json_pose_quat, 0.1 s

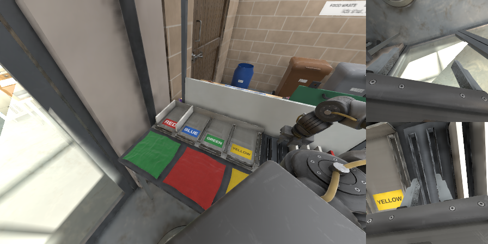R 179 -715 118, 15 -26 -95, -87 -50 0, 34. L 355 436 335, 0 0 -100, 0 100 0, 110. Base. Head -32 43. Camera 121 -43 643, 62 -38 -68, -52 -85 0
{"right": {"position": [0.179, -0.715, 0.118], "rotation": [0.075, 0.855, -0.496, 0.131], "gripper": 0.034}, "left": {"position": [0.355, 0.436, 0.335], "rotation": [0.000, 0.000, 1.000, 0.000], "gripper": 0.110}, "base": [0.000, 0.000, 0.000], "head": [-0.551, 0.749]}

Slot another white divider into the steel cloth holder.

{"right": {"position": [0.138, -0.736, 0.116], "rotation": [0.076, 0.855, -0.496, 0.131]}, "head": [-0.549, 0.749]}
